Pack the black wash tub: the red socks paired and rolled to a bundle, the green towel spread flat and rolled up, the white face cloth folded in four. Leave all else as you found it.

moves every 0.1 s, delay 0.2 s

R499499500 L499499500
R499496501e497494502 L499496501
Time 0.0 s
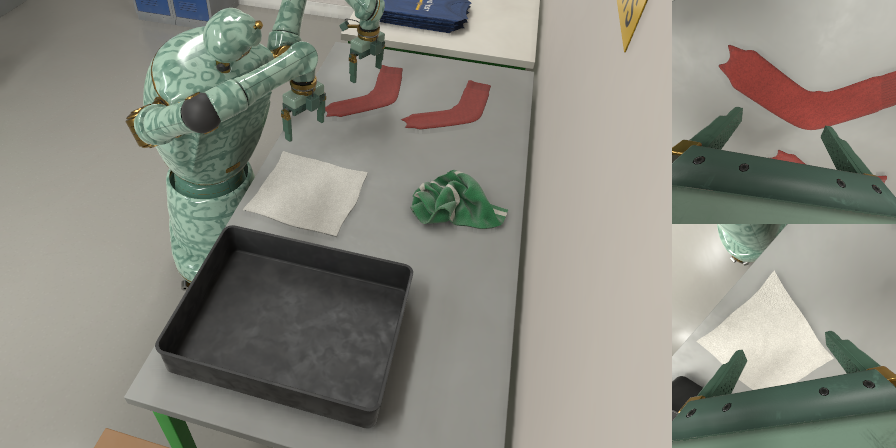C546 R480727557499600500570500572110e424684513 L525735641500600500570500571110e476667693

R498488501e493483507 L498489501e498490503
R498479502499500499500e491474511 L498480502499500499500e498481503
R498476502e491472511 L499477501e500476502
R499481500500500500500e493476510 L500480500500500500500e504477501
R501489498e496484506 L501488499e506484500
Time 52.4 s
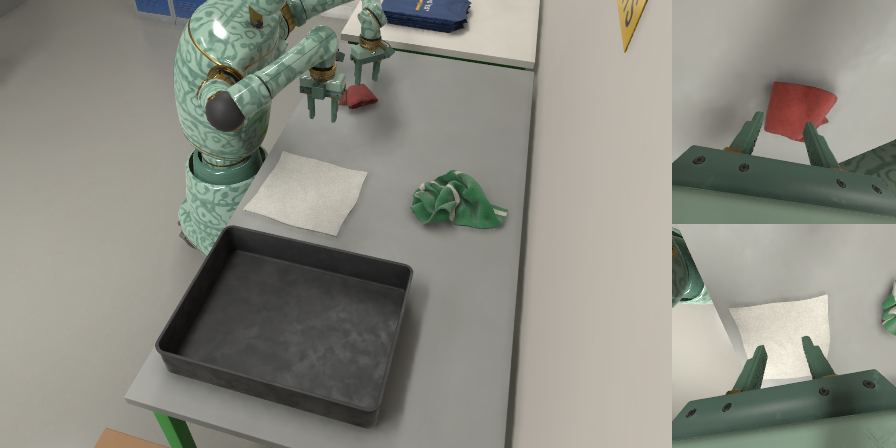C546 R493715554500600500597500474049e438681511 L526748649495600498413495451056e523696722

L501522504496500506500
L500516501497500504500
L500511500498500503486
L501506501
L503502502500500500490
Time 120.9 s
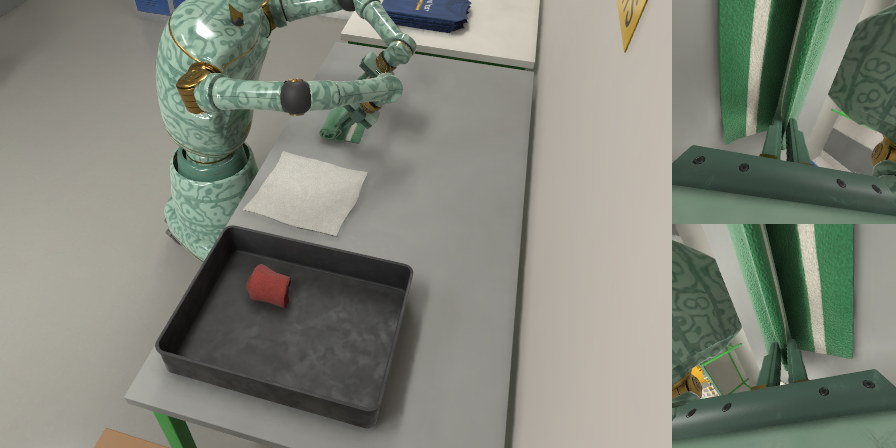C546 R504754597435574518571568481010e476700556 L518754650435574517429432518008e513698698

L503502500501500501505
R500500499
R500498499500500500510 L500498500500500500506
R500497499 L500497500
R499497500500500500510 L499497500500501500510
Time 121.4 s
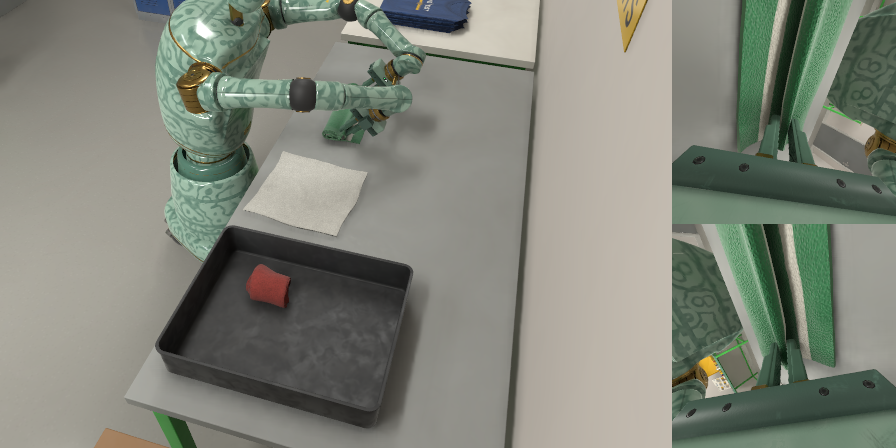C546 R507757596429568519566574483010e479704564 L521757649429568518434427517014e513701690

R499497501 L499497501
R500495500499500497510 L500495500500500497510
R505485498495499483500 L505485499496500483500
R508475497491499469507 L507475498492500469507
R497475502491500463500 L496475501490500464500
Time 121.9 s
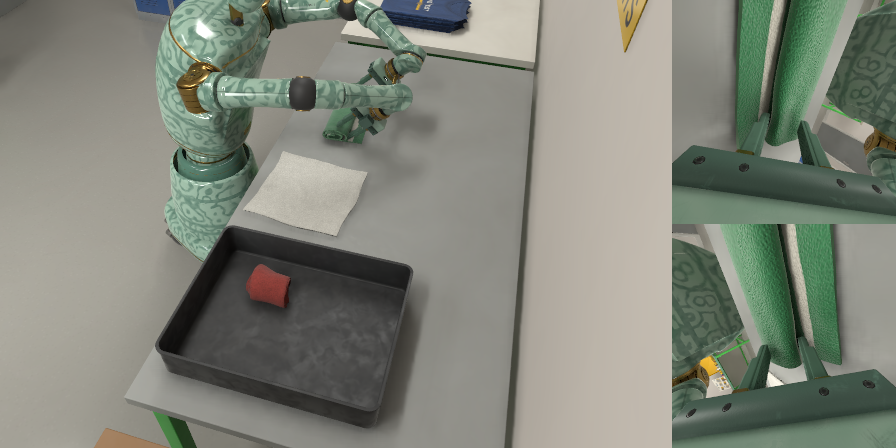C546 R508755596430569518566573482040e479702563 L521756649430569519434427517040e513700690

R483485507492501465500 L482486504491500466500
R477491508493501468503 L476492505491499469503
R477493508494500473500 L476493505492499474500
R480494507495500480500 L480494505494500480500
R489497503498500490500 L489498503497500490500
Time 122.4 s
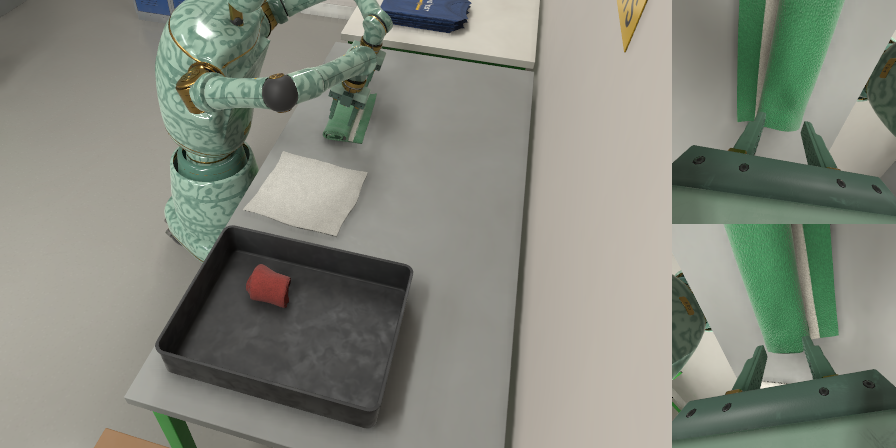C546 R503747597481598504595520475050e465689541 L517747650481598506405480525050e508688716

hold
R500501500
L499499500
hold
hold
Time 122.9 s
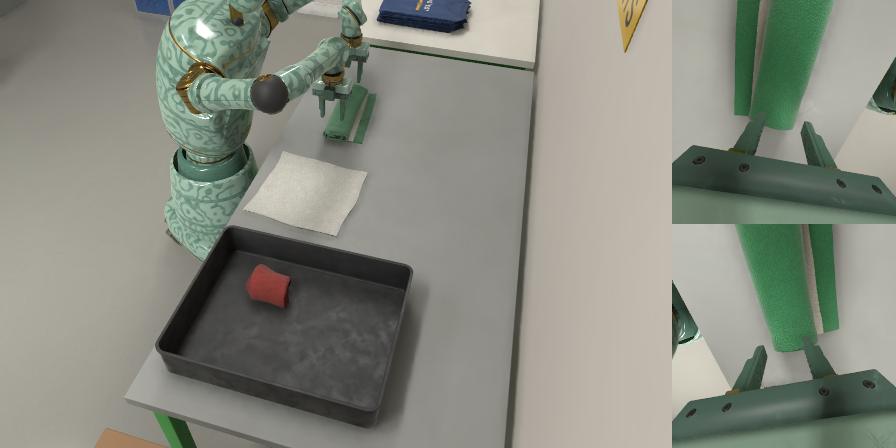C546 R499746599500600500597500474050e461686537 L512746651499600500403499525050e506687723

hold
hold
R497508501498500494500 L497508502499500494500
R494517502496500489500 L495517503498500488500
R493524503496500486500e500504498 L494524503497500486500e499505507
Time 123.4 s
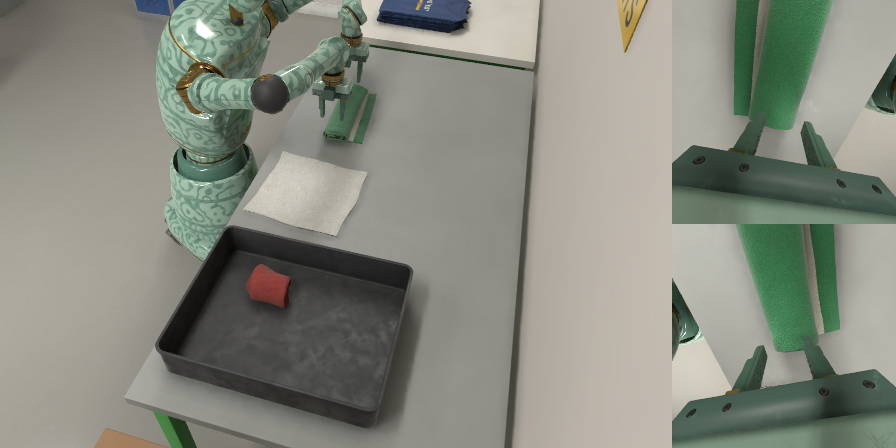C546 R498746599500600500597500474050e461686537 L512746651500600500403500525050e506687723

R495525503497500486500e502510497 L495526502496500486500
R497521502498500490500 L497522501497500489500
R499516500498500494488 L499516500498500494488
R498507500 L498507500
R495501501500500499480 L496501501500500499477
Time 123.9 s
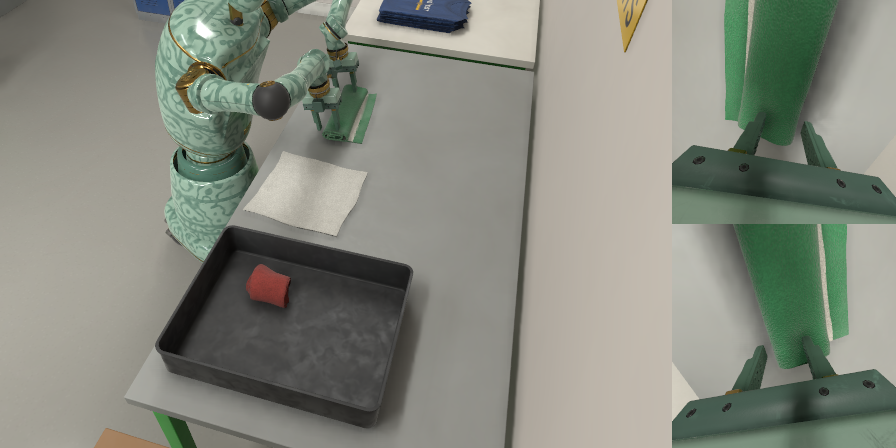C546 R496758599521598494594478475050e462690536 L510758652522597495406523525050e506690726

R495499501 L495499502
R496499501500500501490 L495499502500500501490
R496499501500500501490 L496498502500500501490
R495499501500500501490 L496498501501500500491
R495499501500500500490 L495499501501500500491
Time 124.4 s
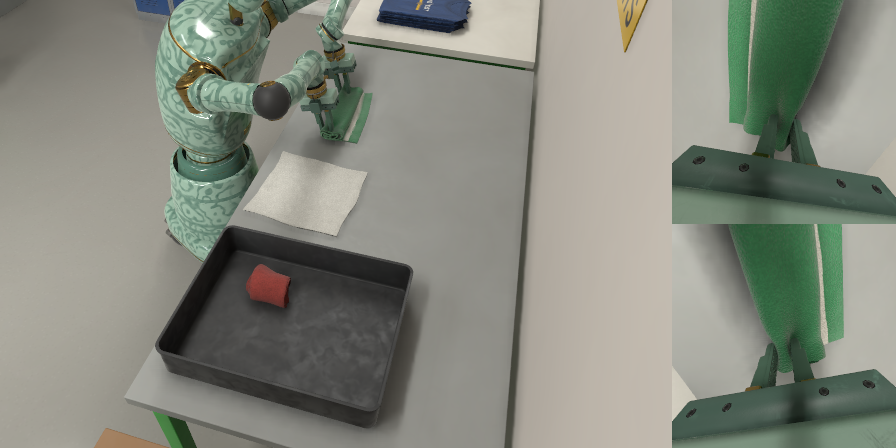C546 R495758600523597493594476475019e462690536 L508759652524597494406524524018e506691726

R495498501500500501493 L496498501500500501494
R496496501501500503493 L496496502501500503494
R495494501502500507494 L496493502502500507495
R492486502504500516494 L492485504504500516495
R490477505506500525494 L490476506506500524500
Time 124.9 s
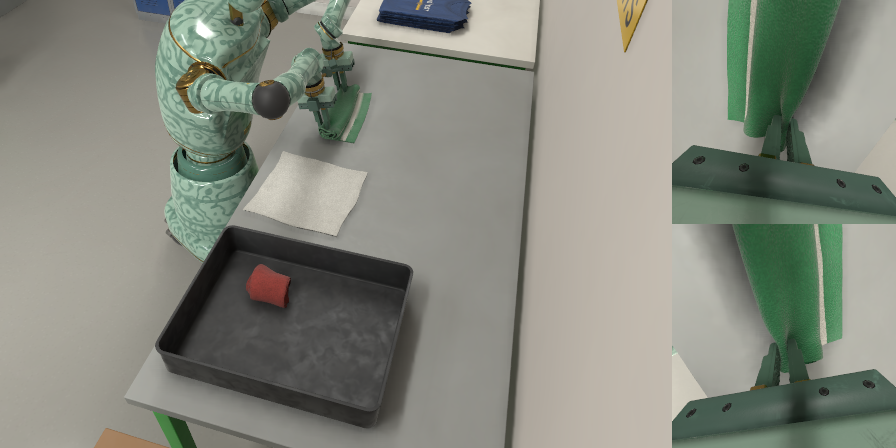C546 R493757601521598494594478475012e461690536 L506757653521598495406522525009e506690726

R494475506507500529500 L493475505508500529500
R501481503508500530500 L500481502508500530500
R511492498507500528500 L511492499507500528500
R519502495507500526500 L519501496506500526500
R521509494506500523500 L522508494506500523500
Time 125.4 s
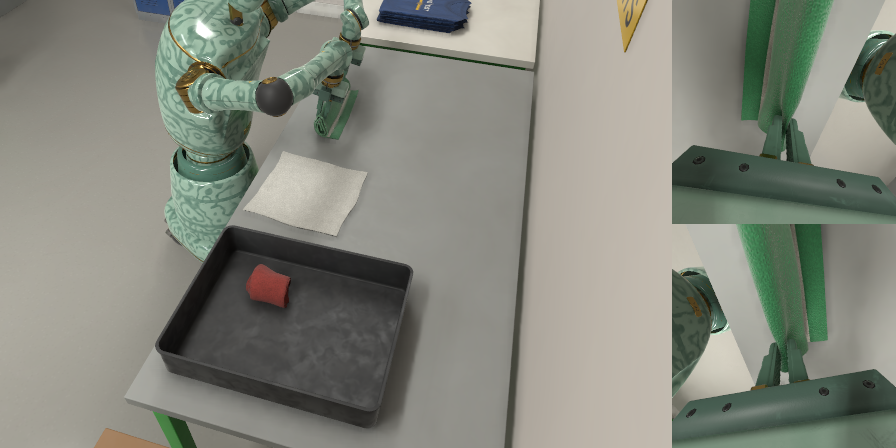C546 R491747602475597506593526475011e463689538 L505747655476597507406475524008e506688724

R521512493505500521500 L522512494506500521500
R520515493504500519500 L520515495506501519500
R518516494504500518500 L519516496505501517500
R515515495503500514500 L516514497504500514500
R511511496502500510500 L511511498503500510500
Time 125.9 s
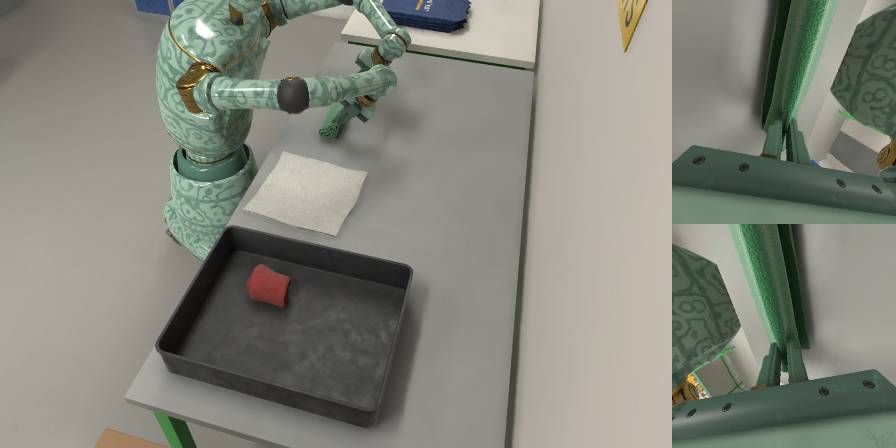C546 R502753600439577516575564480011e474697552 L516753652439577516425437520008e512694705

R506506498501499505500 L506506499502500505500
R503503498500499501509 L503502500501501501510
R501500499
R500499499500500500510 L500499500500500500509
R499497500500500500507 L500497500
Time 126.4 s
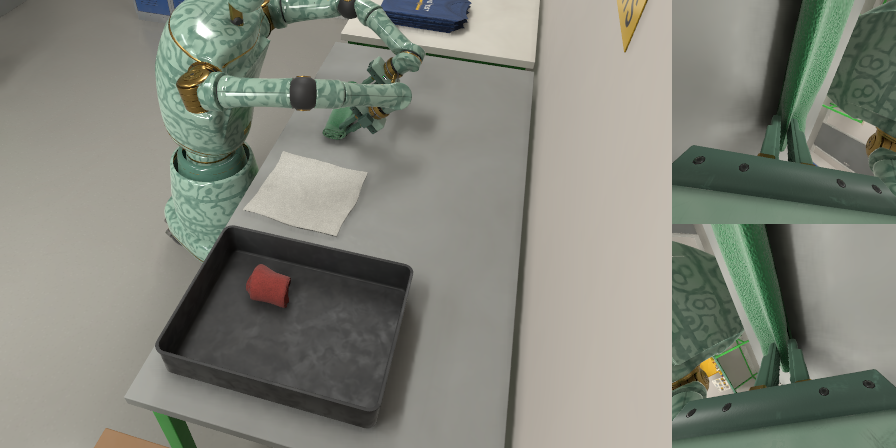C546 R507756598429568518566573482013e479703564 L521756651430568519434427517018e513700692

R499497500500500500507 L499497500500500500510
R499497500 L499497501
R500495500499500497511 L500495500500500497511
R505485498495499483500 L505484499496500483500
R508474498491499468506 L507474498492501468506
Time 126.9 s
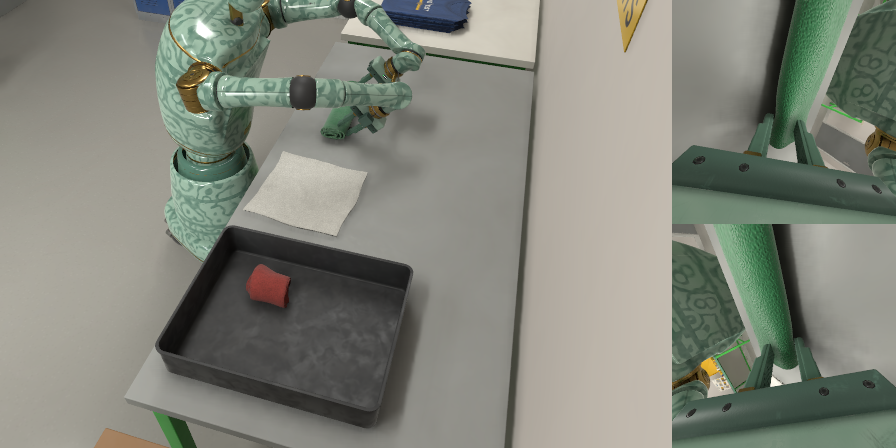C546 R507756598429568518566573482041e479703565 L521756651430569519434427517041e513699692

R497475502490500463500 L496476501490500463500
R483485506492500465500 L482486504490500466500
R478492508493500468503 L477493505491500470503
R477493508494500472500 L476494505492500473500
R481495506496500480500 L481495505494500480500
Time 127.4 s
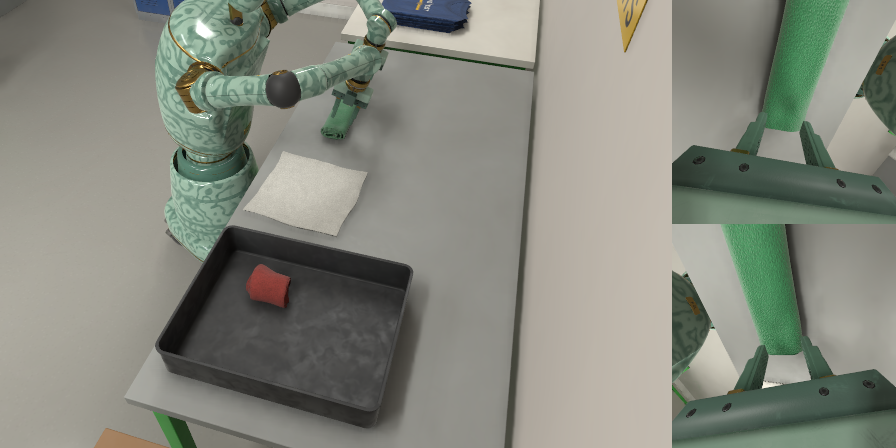C546 R505747599477597505594524475050e468689546 L518747651477597507406476525050e509688714

R490497503498500491500 L489497503
hold
hold
hold
L499499500500500500500
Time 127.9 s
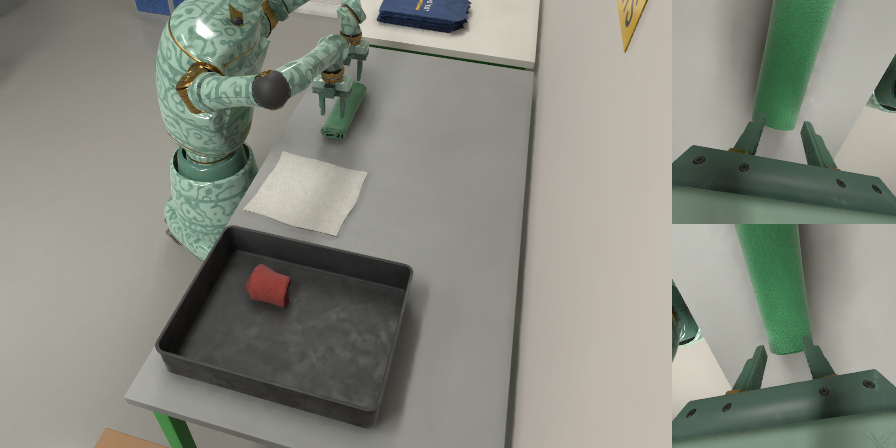C546 R499745601500600499597500475050e461684539 L512745653500600500403500526050e504685725

R499500500500500500516 L500500500500500500516
R501501500 L502501500
R502502499500500500526 L504502499500499500537
R504505499 L506505498
R505509498 L508510497
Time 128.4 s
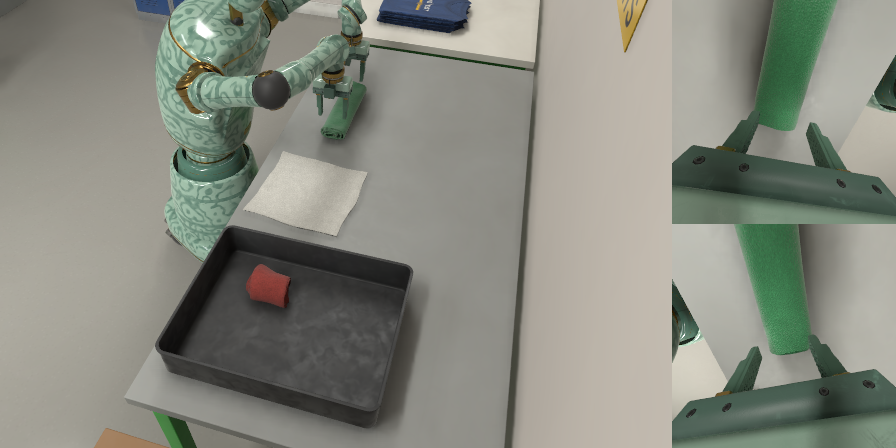C546 R499746601500600499597500475080e462685539 L513746653500600500403500526080e504686725

R503519499 L506520498
R500529500 L502530500
R499530501 L500530501
R499524500 L500524501
R499514500 L499513500
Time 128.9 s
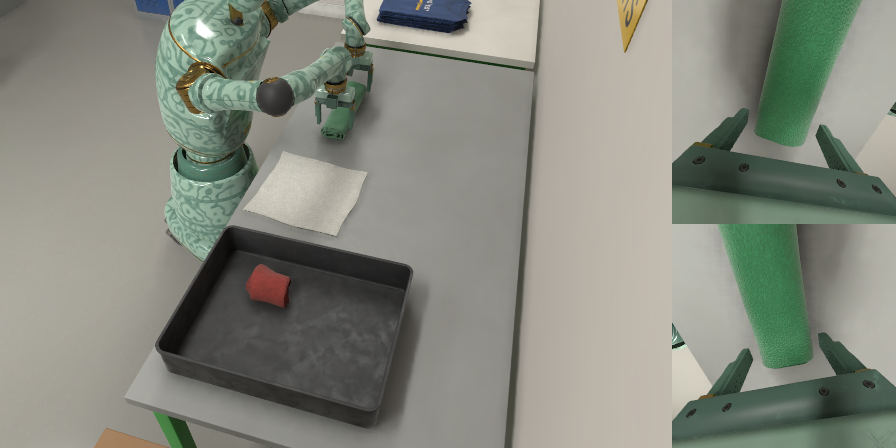C546 R501756600500600499597500475092e464689539 L516756652500600500403500525094e507690723

R499507500 L499506500
L499502500
R499501500500500500485 L499501500500500500485
R499501500 L499501500
R499500499500500500471 L499500499500500500470
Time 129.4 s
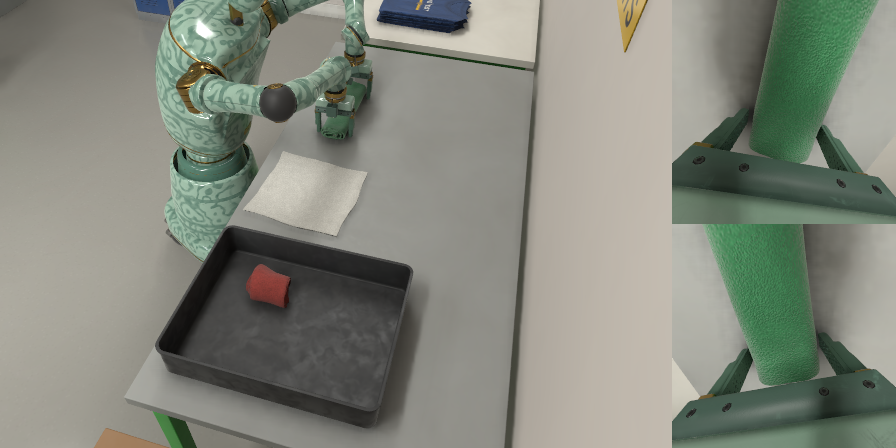C546 R501761600500600499597500475092e465694538 L516762652500600500403500525094e508694723

R499499500
R499500501500500500490 L499500501500500500490
R498501501500500500490 L499501502500500500490
R498502500500500500490 L499502502500500500490
R499502500500500500490 L499502501500500500490
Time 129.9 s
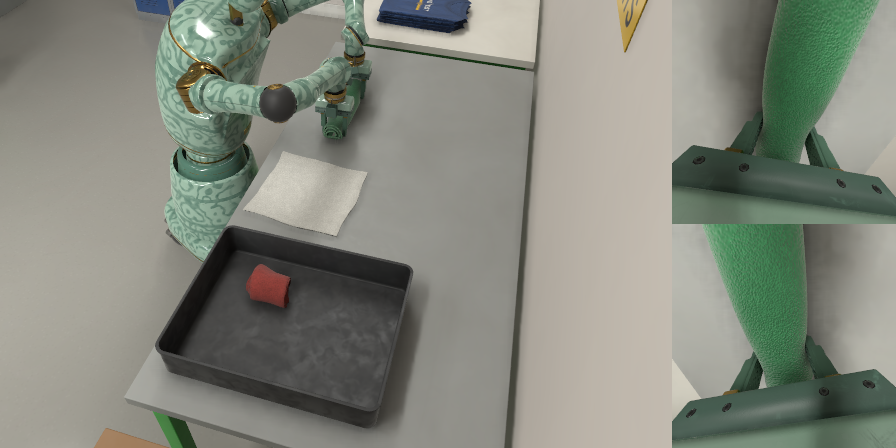C546 R500762600500600500597500475053e465694538 L515762652500600500403500525055e508694723

R499503500500500500490 L498502500501500500490
R499502500500500500490 L498502499501500500490
R498501499500500500490 L499501499500500500490
R498502500500500500490 L499501500500500500490
R499502501500500500490 L499501501500500500490
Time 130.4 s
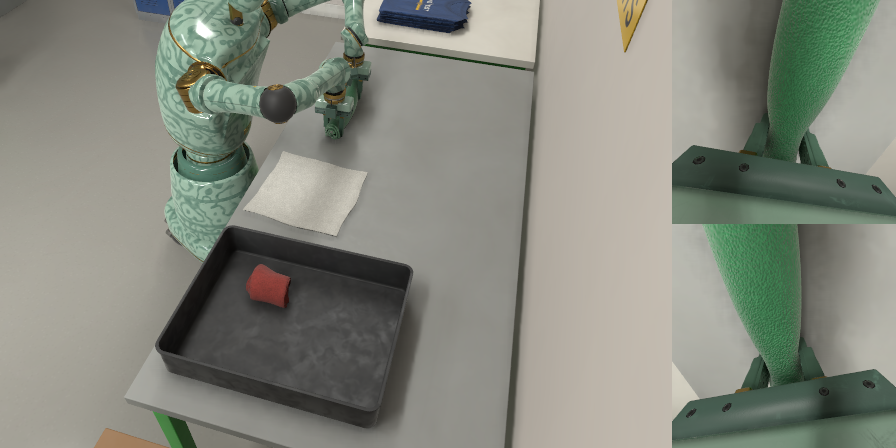C546 R500763600500600500597500475027e465694538 L515763652500600500403500525029e508695723

hold
L500501501
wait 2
R500494500 L500494501
R500486500 L500485501
R501476499500501500505 L500475501
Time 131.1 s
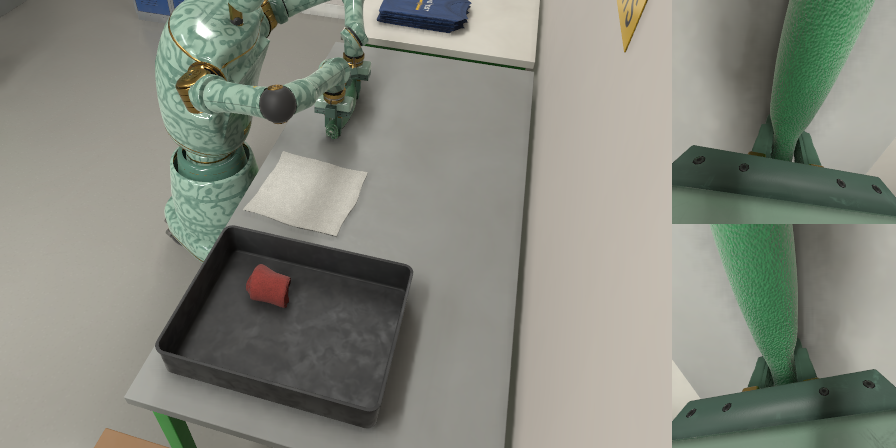C546 R500763600500600500597500475024e465694538 L515763652500600500403500525024e508695723

R501469499 L500468500
R503463496 L502464497
R505461493 L505462494
R508459489 L508458490
R511457486500501499500 L510456488
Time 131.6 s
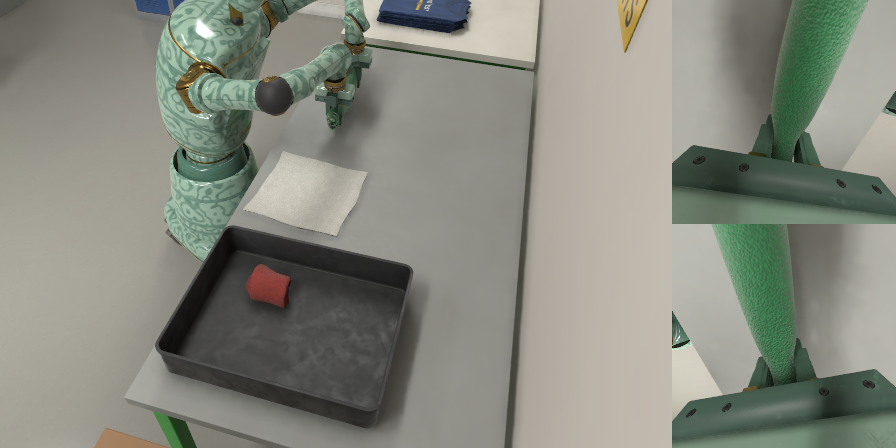C546 R501750600500600500597500474023e463687538 L515750652500600500403500525023e506688723

R512456485 L512456486500501499500
R513456484 L512456485
R513456484499501500500 L513456485
R512457484 L512457486
R510464487 L510464488
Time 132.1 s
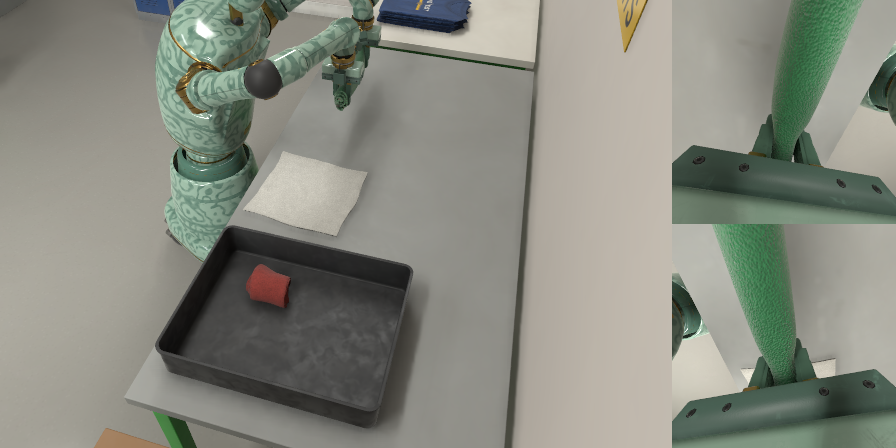C546 R507727593500600501596500474023e457676540 L521727645500600500403500526023e503676715

R507474490 L507473491500501500500
R504486494 L504486496
R501495498
L501500501500500499500
hold
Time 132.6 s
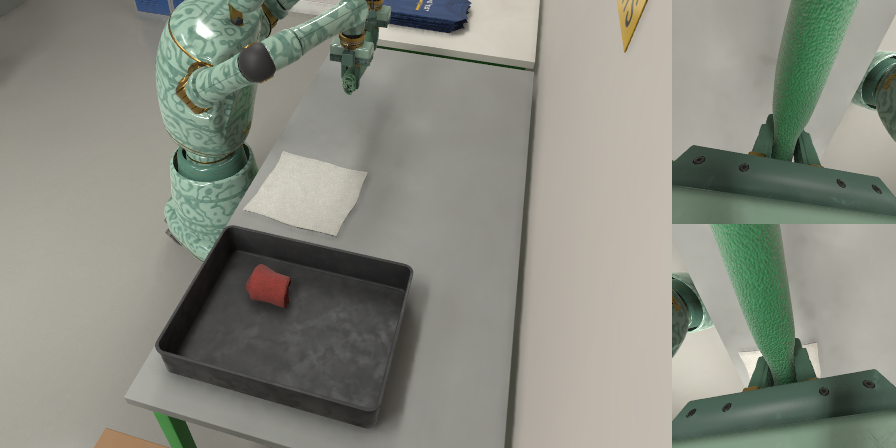C546 R512710587501600501596500473023e454669544 L526710639500600500404500527023e499668705

hold
B500497500
B500492500
L499500500 B501486500
B502479500
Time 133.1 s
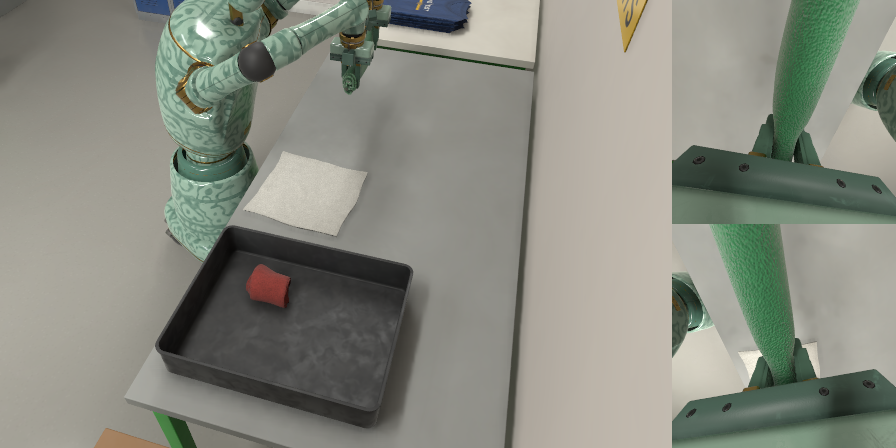C546 R512710587501600500596500473023e454668544 L526710639500600500404500527023e499668705

B502473500
B502468500
B503463500
B503457500
B503452500
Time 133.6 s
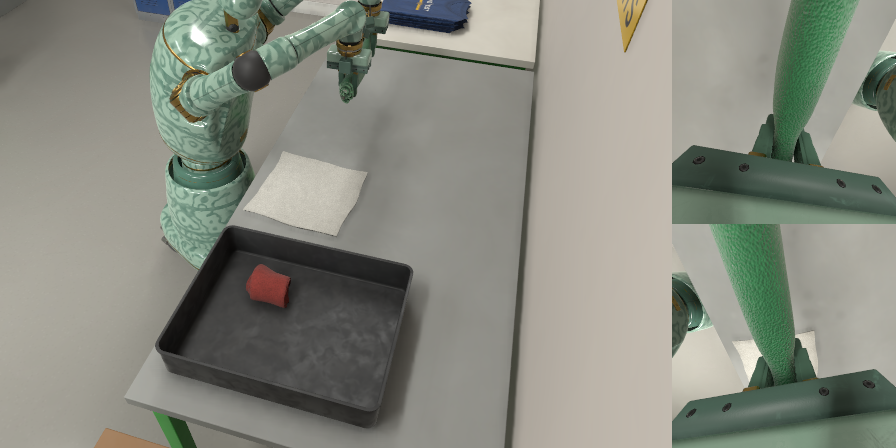C546 R509710575500600500596500473023e452668532 L523710627500600500404500527023e497668693

B504447500
B505443500
B505439500
B505435500
B505432500
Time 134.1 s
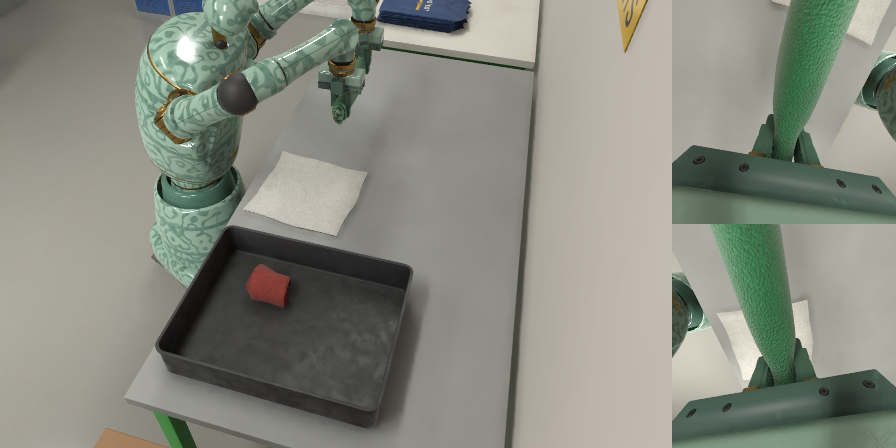C546 R504710549501600500596499473023e447668506 L518710601500600500404500527023e492668667

B505430500
B505429500
B505427500
B505426500
B505425500
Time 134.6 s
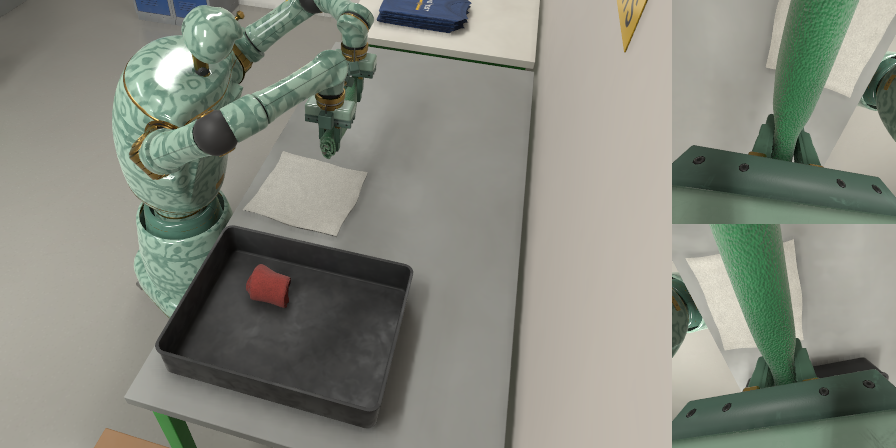C546 R497710513501600500596500473023e440668470 L511710565500600500404500527023e485668631

B506426500
B506425500
B505426500
B505429500
B505431500
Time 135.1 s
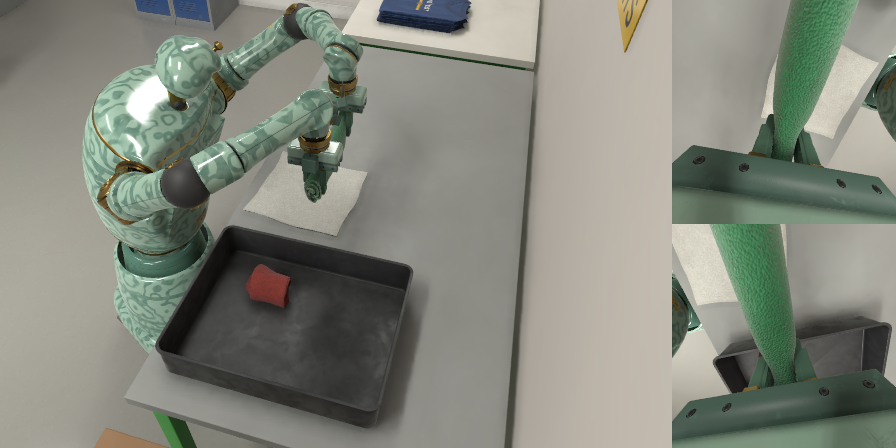C546 R489710474501600500596500473023e432668431 L504710526500600500404500526023e477668592

B505434500
B505435500
B505439500
B504444500
B504448500
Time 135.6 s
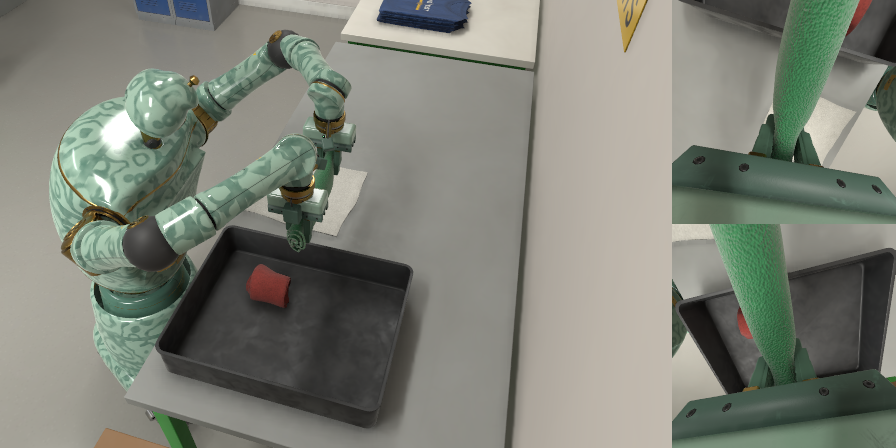C546 R482710437501600500596500473023e425668395 L497710489500600500404500527023e470668556

B503453500
B503457500
B503463500
B502468500
B502474500
